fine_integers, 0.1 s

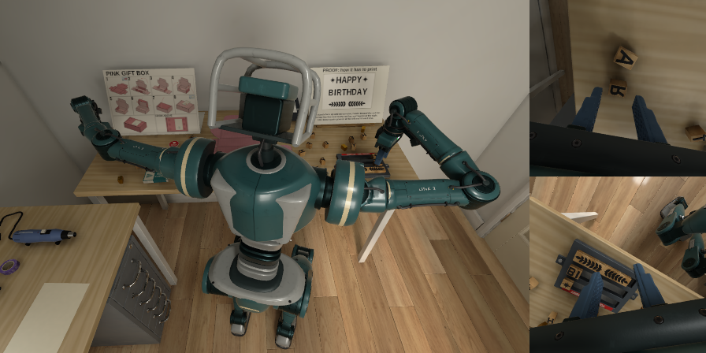R 341 -359 147, 1 0 -100, -86 50 0, 42. L 256 782 53, -1 0 -100, 13 -99 -1, 42. Base. Camera -450 -115 801, 67 17 -72, 23 -97 -1
34073,-35901,14722,-15622,27173,11,4233,25558,78213,5270,-31302,-2114,226,4201,0,0,0

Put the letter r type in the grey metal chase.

34070,-35882,14744,-15621,27173,12,4233,25550,78219,4920,-31299,-2181,226,4201,0,2,0
